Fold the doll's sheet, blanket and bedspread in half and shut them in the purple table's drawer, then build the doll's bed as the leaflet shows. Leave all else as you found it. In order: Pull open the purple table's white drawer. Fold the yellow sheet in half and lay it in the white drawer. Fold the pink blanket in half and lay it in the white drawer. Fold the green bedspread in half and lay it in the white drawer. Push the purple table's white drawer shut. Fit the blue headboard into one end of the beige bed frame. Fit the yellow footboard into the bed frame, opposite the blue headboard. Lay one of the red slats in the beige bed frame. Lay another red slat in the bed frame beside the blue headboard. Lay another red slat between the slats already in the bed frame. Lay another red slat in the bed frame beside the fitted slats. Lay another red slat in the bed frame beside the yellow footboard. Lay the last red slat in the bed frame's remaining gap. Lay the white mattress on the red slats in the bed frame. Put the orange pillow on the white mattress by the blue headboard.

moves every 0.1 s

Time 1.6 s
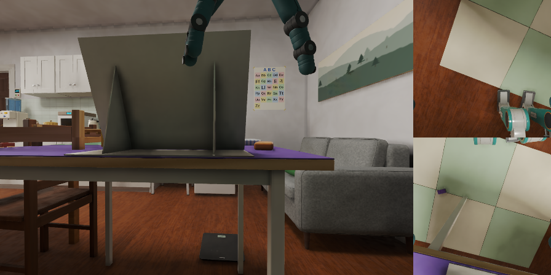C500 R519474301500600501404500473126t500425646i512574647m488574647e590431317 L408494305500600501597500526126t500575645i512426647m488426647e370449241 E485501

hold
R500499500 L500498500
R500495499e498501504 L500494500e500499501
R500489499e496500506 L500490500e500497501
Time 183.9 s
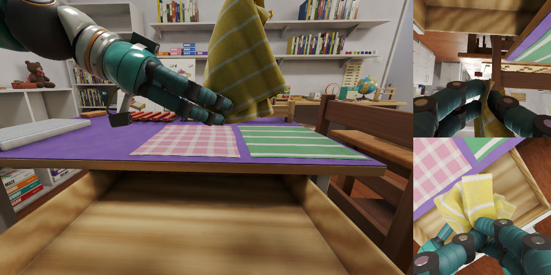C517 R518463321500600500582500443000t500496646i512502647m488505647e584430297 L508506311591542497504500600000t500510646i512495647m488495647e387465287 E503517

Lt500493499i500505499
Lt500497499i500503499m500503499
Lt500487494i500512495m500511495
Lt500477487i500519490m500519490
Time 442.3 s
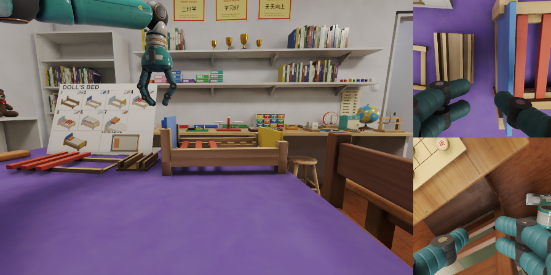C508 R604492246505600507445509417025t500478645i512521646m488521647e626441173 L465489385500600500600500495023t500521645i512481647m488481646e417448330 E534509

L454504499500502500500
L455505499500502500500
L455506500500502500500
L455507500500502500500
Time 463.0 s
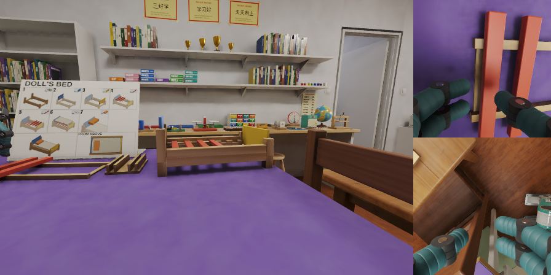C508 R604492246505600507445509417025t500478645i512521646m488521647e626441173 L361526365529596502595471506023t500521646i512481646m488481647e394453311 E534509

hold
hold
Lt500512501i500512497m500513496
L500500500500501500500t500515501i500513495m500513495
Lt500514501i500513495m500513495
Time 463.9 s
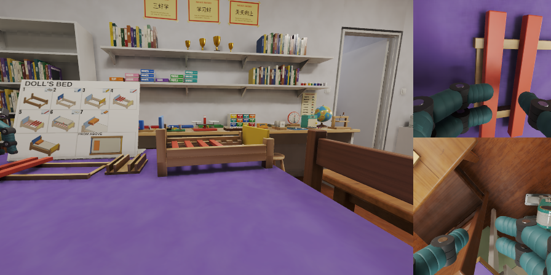C508 R604492246505600507445509417025t500478645i512521646m488521647e626441173 L361526365529596502596471505025t500545646i512503637m488503637e394453311 E534509

Lm500503498
hold
hold
L500502500
L499505500
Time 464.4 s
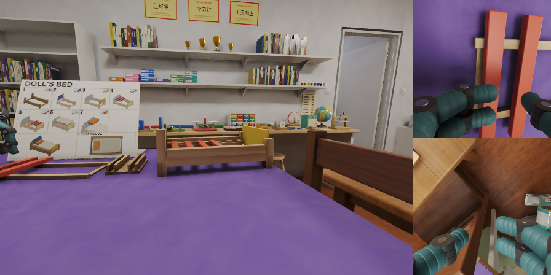C508 R604492246505600507445509417025t500478645i512521646m488521647e626441173 L361526365529596502595471505024t500547646i512506636m488505636e394453312 E534509

L499507500
L498508499
L498509499
L499510500
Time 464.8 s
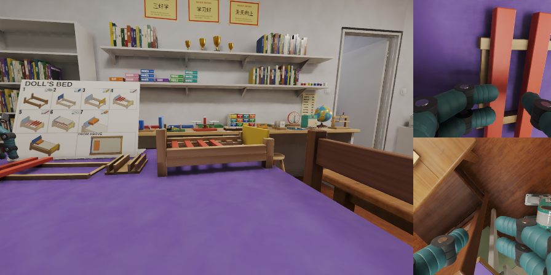C508 R604492246505600507445509417025t500478645i512521646m488521647e626441173 L360530365529596501595471505024t500547646i512506636m488505636e395455314 E534509

L500509500
L500509500
L500509500
L500509500
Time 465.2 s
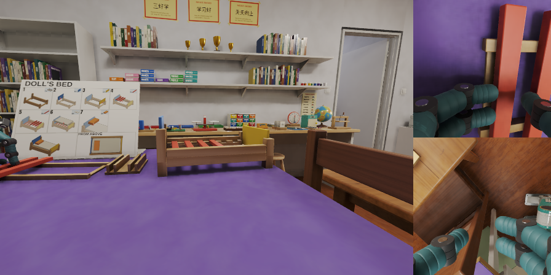C508 R604492246505600507445509417025t500478645i512521646m488521647e626441173 L360534365529596502595471505024t500547646i512506636m488505636e396457316 E534509

L500508500
L500506500e499504501
Le497502499
hold
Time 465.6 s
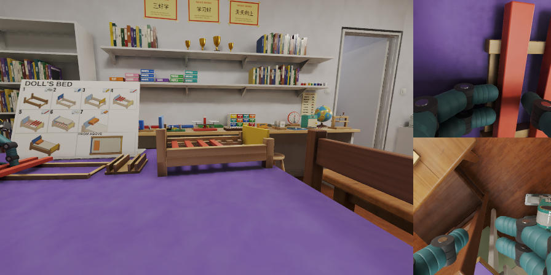C508 R604492246505600507445509417025t500478645i512521646m488521647e626441173 L360536365529596501595471505024t500547646i512506636m488505636e396458316 E534509

hold
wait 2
Lt500484500i500504496m500504496
hold
Li500503496m500504496
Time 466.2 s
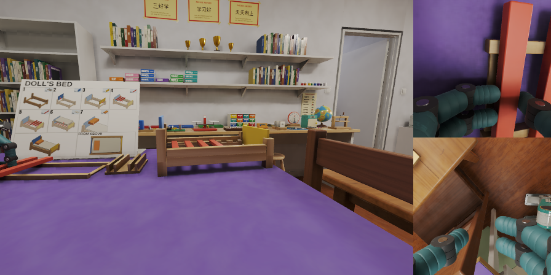C508 R604491246505600507445509417025t500478645i512521646m488521647e626441173 L360536365529596501595471505015t500539646i512507634m488507634e396458316 E534509

Lt500485498i500504495m500504496
Lt500481497i500506495m500507494
Li500508493m500509492
Lt500482497i500510492m500510492
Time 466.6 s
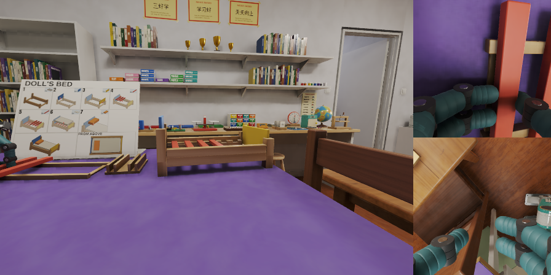C508 R604491246505600507445509417025t500478645i512521646m488521647e626441173 L360536365529596501595471505014t500537647i512506634m488506634e396458316 E534509

hold
Li500510492m500510492
hold
hold
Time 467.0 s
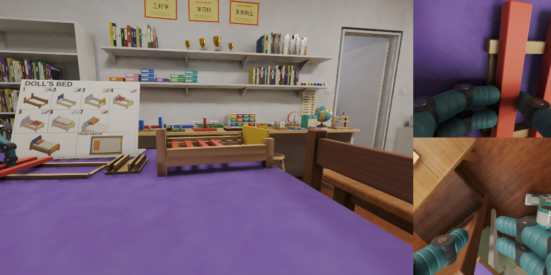C508 R604491246505600507445509417025t500478645i512521646m488521647e626441173 L360536365529596501595471505013t500537647i512507633m488507632e396458316 E534509

hold
L500498500
L500494500
L500489500
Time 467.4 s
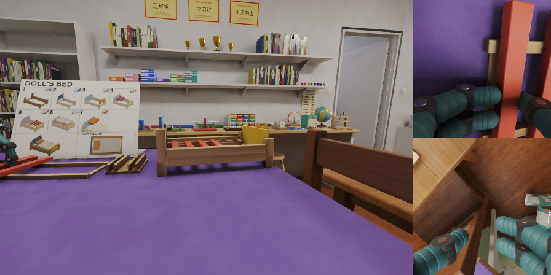C508 R604491246505600507445509417025t500478645i512521646m488521647e626441173 L360536365529596501595471505013t500538647i512507632m488507632e396457315 E534509

L501485500
L501480500
L503477500
L508474501e494481485
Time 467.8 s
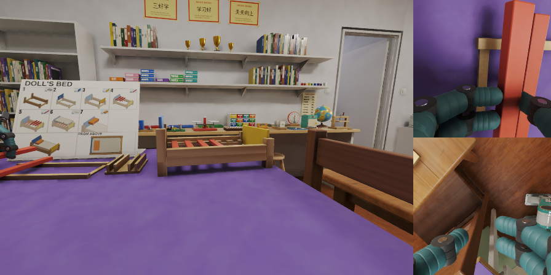C508 R604491246505600507445509417025t500478645i512521646m488521647e626441173 L361527365529596502596471505012t500538647i512509631m488509631e394453312 E534509

L515472502
L523470503500499500500
L531470505
L537473505
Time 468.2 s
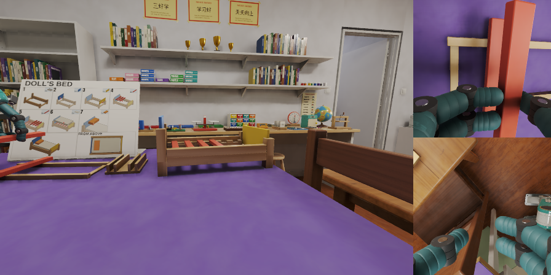C508 R604491246505600507445509417025t500478645i512521646m488521647e626441173 L370515366529596502596471506012t500538647i512509630m488509630e391442303 E534509

L541475506501499500500
L544477507
L545479506
L544483506500499499500
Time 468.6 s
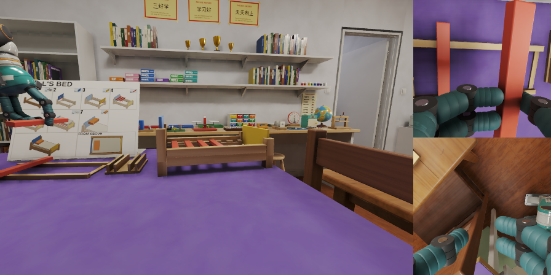C508 R604491246505600507445509417025t500478645i512521646m488521647e626441173 L388505369528596503596472506012t500539647i512509630m488509630e391434296 E534509

L541485506
L540487506
L539489506
L540490507500499499500
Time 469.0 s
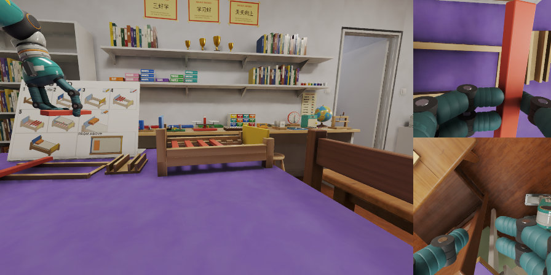C508 R604491246505600507445509417025t500478645i512521646m488521647e626441173 L406499372529596504595471507012t500539648i512509630m488509630e392432295 E534509

L540490507
L541490507
L542491507499499499500
L542492507
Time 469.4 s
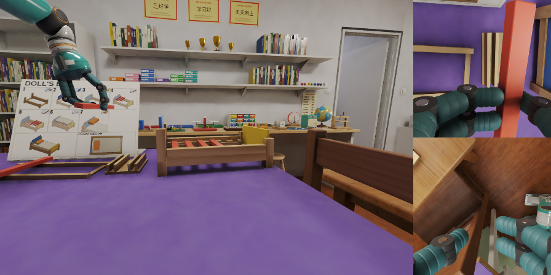C508 R604491246505600507445509417025t500478645i512521646m488521647e626441173 L423495375529596504595471509012t500539648i512509630m488509630e394432299 E534509

L542493507500498500500
L543493507500498499500
L543493507
L543495508499499499500
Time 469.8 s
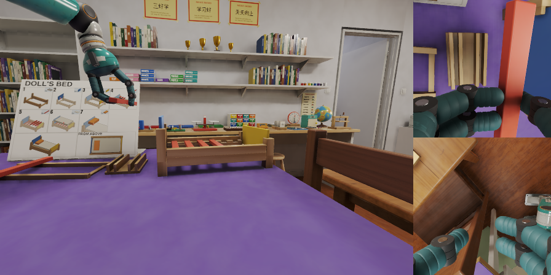C508 R604491246505600507445509417025t500478645i512521646m488521647e626441173 L442492378530595504595470511012t500539648i512509630m488509630e396437306 E534509

L542496508
L542497508500498499500
L542497508
L543499508500498499500e519526528
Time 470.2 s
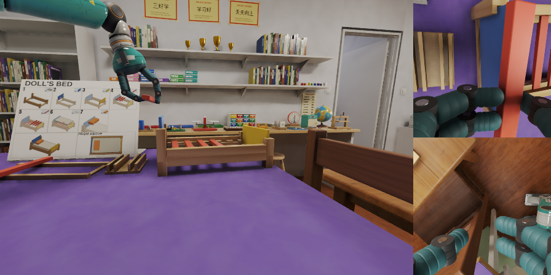C508 R604491246505600507445509417025t500478645i512521646m488521647e626441173 L460490381530595504594469513012t500539648i512509630m488509630e401448318 E534509

L542500509500498499500
L542501509501497498500
L542503510501496497500
L542503510501496497500
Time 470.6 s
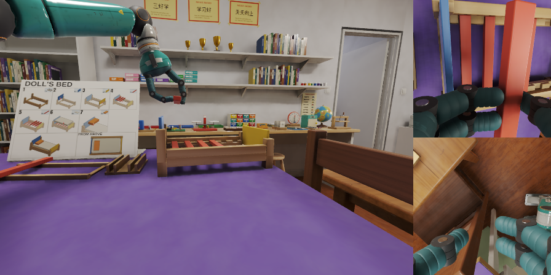C508 R604492246505600507445509417025t500478645i512521646m488521647e626441173 L478491386533594506593467517012t500539648i512509630m488509630e411457328 E534509

L541504510501497497500
L541505510501497497500
L541505510501498497500
L541506510
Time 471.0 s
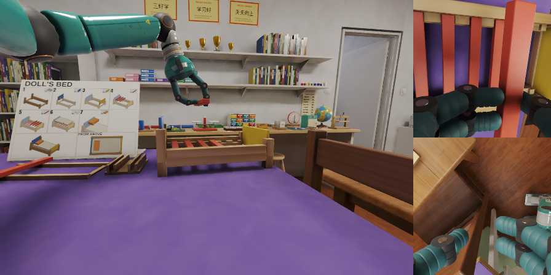C508 R604492246505600507445509417025t500478645i512521646m488521647e626441173 L496493390536593508590463521012t500539648i512509630m488510630e424463336 E534509

L541509510
L542513509
L542517509
L540520508
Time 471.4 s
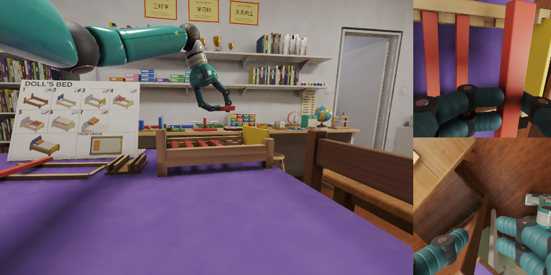C508 R604492246505600507445509417025t500478645i512521646m488521647e626441173 L514498394537593508590462521012t500539648i512509630m488510630e440467341 E534509

L536523507
L529524506
L521525505
L514525503
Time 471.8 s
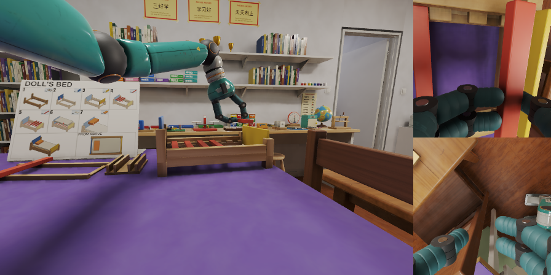C508 R604492246505600507445509417025t500478645i512521646m488521647e626441173 L527508397537593508590462521012t500539648i512509630m488510630e452472342 E534509

L510526502
L506523502
L504518501
L502512500
